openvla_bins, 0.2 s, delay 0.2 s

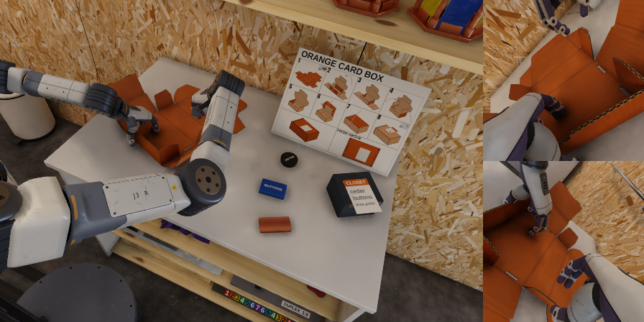R -114 -138 1045, 4 54 84, -72 -57 40, 35, tips 15 22 124, 24 72 125, 6 72 125, -10 40 66, -21 39 59. L -327 -81 1080, -12 67 73, -65 50 -57, 72, tips 15 -2 124, 23 -90 125, 6 -88 124, -10 -40 65, -21 -39 59. Base. Camera 823, 8 -64 -77

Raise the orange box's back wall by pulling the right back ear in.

129 135 139 128 128 128 93 128 128 128 128 128 128 128 128 128 128 128 128 128 128 128 128 128 128 128 128 128 188 128 128 128 128 128 128 128 128 128 128 128 128 128 128 128 128 128 128
